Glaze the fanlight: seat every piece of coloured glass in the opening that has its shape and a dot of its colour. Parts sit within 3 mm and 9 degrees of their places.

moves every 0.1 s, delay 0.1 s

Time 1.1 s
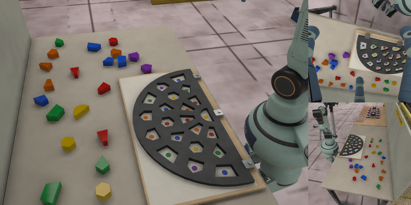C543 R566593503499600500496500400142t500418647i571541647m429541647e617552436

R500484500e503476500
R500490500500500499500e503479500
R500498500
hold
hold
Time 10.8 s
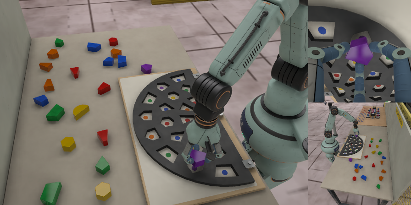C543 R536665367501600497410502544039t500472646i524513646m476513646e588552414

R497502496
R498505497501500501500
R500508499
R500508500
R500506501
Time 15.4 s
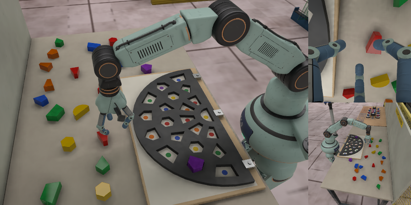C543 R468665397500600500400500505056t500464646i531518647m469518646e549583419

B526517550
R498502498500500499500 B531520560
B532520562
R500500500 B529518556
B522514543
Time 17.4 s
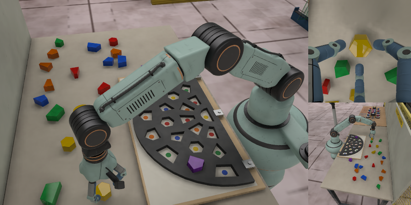C543 R465671345500600500403500475056t500464646i531518647m469518646e537584386

R500505499t500504500i496498500m504498500
R500510499
R500511499i496498500m504498500
R500508500t500504500i496498500m504498500
R500504500i496498500m504498500
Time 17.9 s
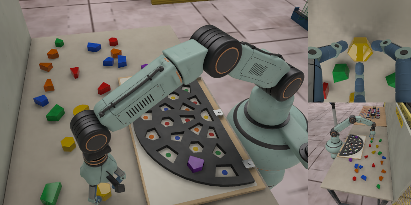C543 R465675345500600500403500475048t500468646i528516647m472516646e536586386

R499502500t500504500i496498500m504498500
Rt500504500i496497500m504498500
Ri500499500m499500500
Rt500499501i499500500m501500500
Rt500502499i494498498m505498498
R500498500t500506498i490495496m510495497
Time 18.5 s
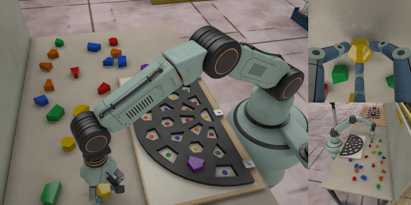C543 R465675345500600500403500475041t500472647i525514647m475514647e536586386

R500495500t500508497i488493495m512493496
R500489500m511494496
R500484500
R500482500
R500484500
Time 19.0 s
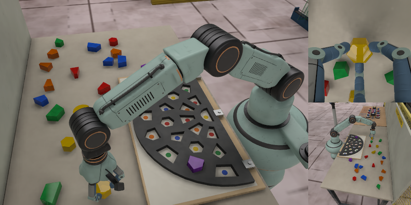C543 R465671345500600500403500475038t500473646i523513646m477513646e537585386

R501490500
hold
hold
hold
R506497504499499500500
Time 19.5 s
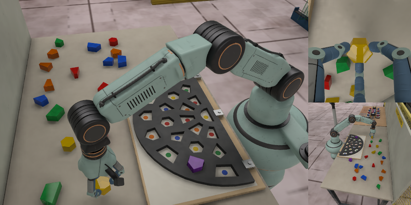C543 R465667345500600500403500475038t500473646i523513646m477513646e538583387

R514493508499497500500
R526490514500496500500
R537491520501495500500
R547491526500494500500
R554492529500493499500
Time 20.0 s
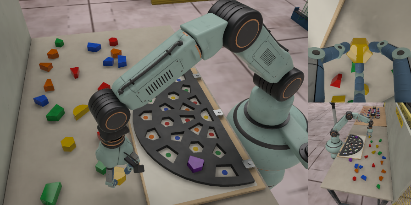C543 R478663352500600500405500468038t500473646i523513646m477513646e546571392

R556494530501492499500
R556495530501492499500
R556496530500492498500
R556498531500492498500
R556500531501492499500
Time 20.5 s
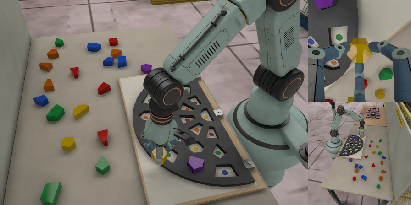C543 R509661369500600499411500454038t500473646i523513646m477513646e568552405

R554501529501493499500
R547503525500494498500
R538504521500494498500
R526505514
R515505508501498499500
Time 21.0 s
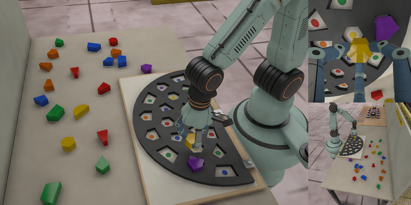C543 R534663383501600500417501444038t500473646i523513646m477513646e588544417

R506507504
R502508501
R500506500
hold
hold
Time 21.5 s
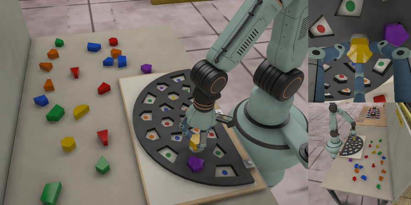C543 R537666384502600500418502443038t500473646i523513646m477513646e588543417

hold
R500504500
R500508500
R500508500
R500507500
R500509500
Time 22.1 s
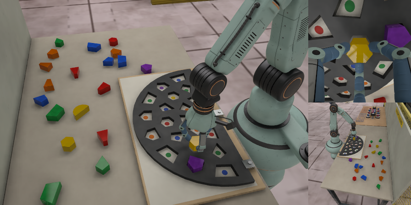C543 R537669384502600500418502443038t500473646i523513646m477513646e586544416

R500510500
R501507500
hold
hold
R500500500499499500500
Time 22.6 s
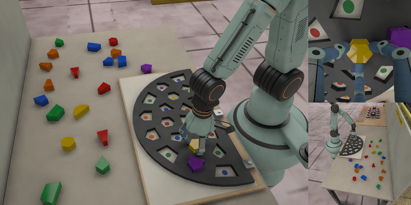C543 R537672384502600500418502443038t500473646i523513646m477513646e584545414

hold
R500500500500500500500
hold
hold
Rt500505498i492496497m508496497
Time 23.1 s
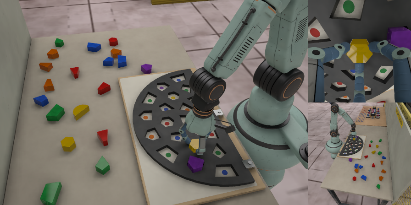C543 R537672384502600500418502442038t500473646i524513646m477513646e584545414

Rt500502499i497499499m503498499
Rt500499500i501501500m499501500
Rt500497500i503502500m497502500
Rt500495500i504502500m496503500
hold
Ri503502500m497502500
hold
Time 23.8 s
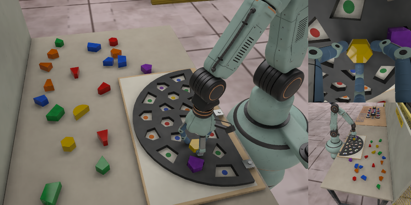C543 R537672384502600500418502442047t500468646i527515646m473516646e584545414

R500499500t500499500
R499493500i501501500
R498488500
R493487498500499500500
R486490497500497500500
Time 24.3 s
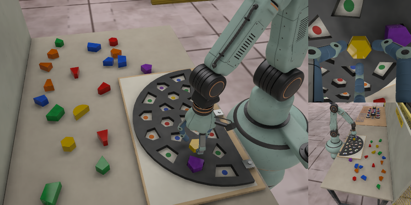C543 R537669384502600500418501442051t500466646i530517646m471517646e586544416

R472492494500495500500
R461493491500494500500
R450493488500492501500
R444495487500491501500
R442497486500490501500
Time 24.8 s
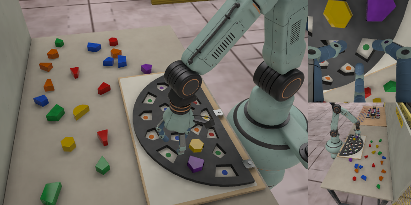C543 R517664379502600500426501433051t500466646i530517646m471517646e577547412

R442499486500490501500
R441501486500490501500
R441503487499491501500
R441506487499491502500
R444508486500491502500
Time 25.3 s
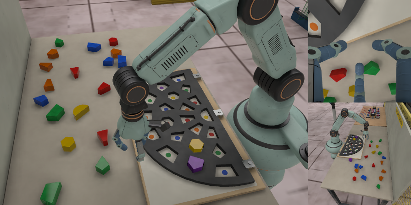C543 R484664372502600500439501421051t500466646i530517646m471517646e555559403

R451511488500492501500
R460513491500493501500
R472513494500495502500
R484511496499497502500
R494506498499499501500
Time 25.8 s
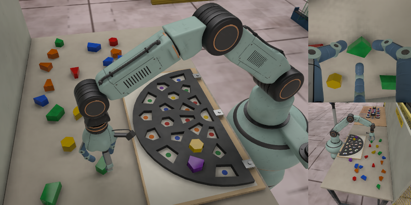C543 R462670367500600500450501414051t500466646i530517646m471517646e537577397

R499502499
hold
hold
R500505500t500504500i496498500m504498500
R500510500501500500500
R500511500i496498500
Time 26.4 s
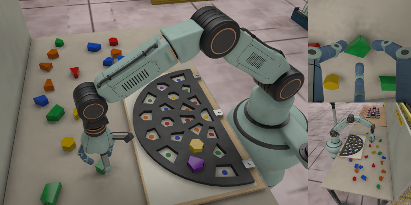C543 R461673366500600500450500413048t500468646i528516646m473516646e536579397

R500508500t500504500i496498500m504498500
R500505500i496498500m504498500
Rt500504500i496498500
Rt500504500i496498500m504498500
Ri496498500m504498500
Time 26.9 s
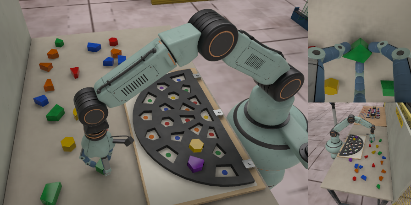C543 R461676366500600501450500413036t500474646i523513646m477513646e535580396

Rt500501500i501500500m499500500
Rt500502499i496498498m504498498
R500498500t500505498i491495496m508495496
R500495500t500508497i488493495m512493495
R500489500i489494496m511494496
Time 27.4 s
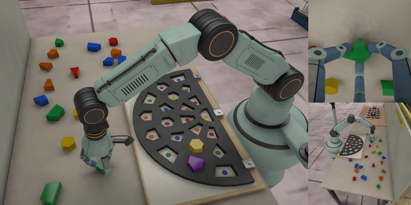C543 R461675366500600501450500413033t500475646i522512646m479512646e535580396

R500484500
R500483500i489496496m510495496
R500484500
R500489500
hold
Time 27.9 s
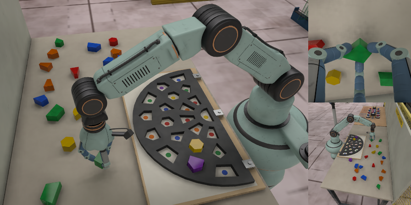C543 R461667366500600500450500413032t500476646i521512646m479512646e537578397

hold
hold
R504498505500504500500
R509495512500509500500
R516493521500517501500
R522493529500525500500
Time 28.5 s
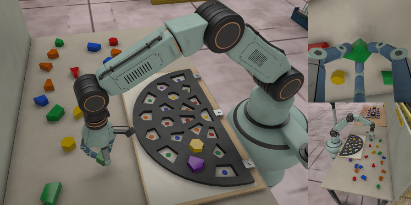C543 R463666369500600501445500417032t500476646i521512646m479512646e539575399

R528493537499532500500
R532494542500536500500
R534494544500537499500
R535495544500538499500
R535496544500538499500
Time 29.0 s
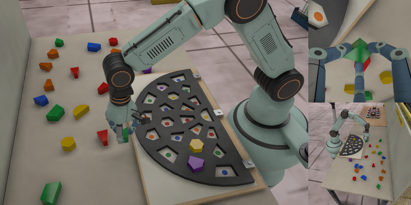C543 R479663389499600500407499463032t500476646i521512646m479512646e552560410

R534496544500538499500
R533497543500537499500
R534498544500538499500
R534498543500538499500
R534498544500538499500
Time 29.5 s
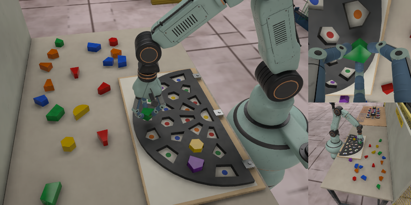C543 R498662413499600499406500533032t500476646i521512646m479512646e568549420

R534499544500537499500
R534500543500537499500
R533500543501537499500
R533501544501537499500
R534502545500538499500
